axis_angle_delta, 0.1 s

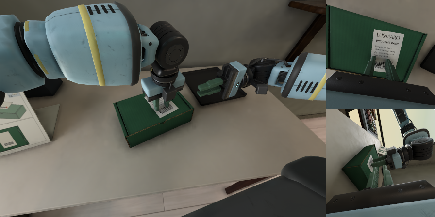R 493 -233 138, 0 99 -14, -1 14 99, 14. L 518 -105 85, 14 2 -99, 19 -98 1, 28. Base. Head -17 48. Camera 233 -23 397, 64 -20 -74, -29 -96 0

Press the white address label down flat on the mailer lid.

right position: 0.0 0.0 0.2; gripper: 5.4
left position: 0.0 0.0 0.7; rotation: -0.22 0.93 -0.29 0.1; gripper: 2.8
head: 0.0 -0.1
